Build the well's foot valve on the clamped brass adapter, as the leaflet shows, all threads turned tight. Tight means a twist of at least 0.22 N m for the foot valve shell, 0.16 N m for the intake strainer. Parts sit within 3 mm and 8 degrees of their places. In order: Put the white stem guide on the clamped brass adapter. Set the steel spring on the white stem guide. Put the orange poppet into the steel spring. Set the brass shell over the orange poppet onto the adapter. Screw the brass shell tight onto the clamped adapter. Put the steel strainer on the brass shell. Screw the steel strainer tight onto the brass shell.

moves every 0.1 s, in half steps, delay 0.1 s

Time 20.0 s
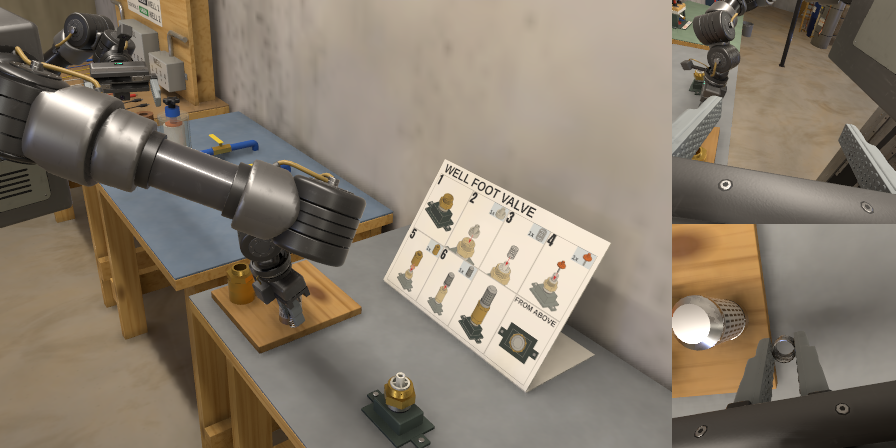C529 R485687494525595519561500421020e495600432 L399603553535522409407496463110e319617616

R582470424500528500500
R580470425500528500500
R578470425500528500500
R580470423500528500500
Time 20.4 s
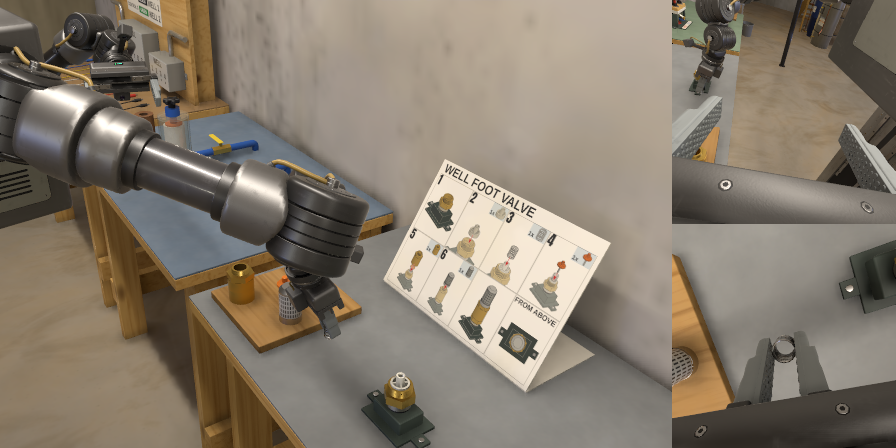C529 R504679475529595513541500409020e494590410 L399603553535522409407496463110e319617616

R580470425499528498500e491460442
R580470425499528498500
R578472425500528500500
R570482432500524500500
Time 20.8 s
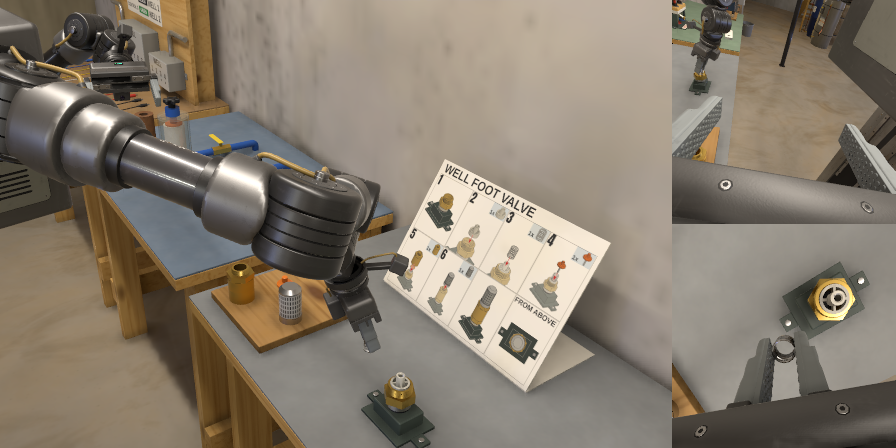C529 R519674461531595508524500403020e493584401 L399603553535522409407496463110e319617616

R559494444500520500500
R535510465497512499500
R515520487
R502516499499502498500
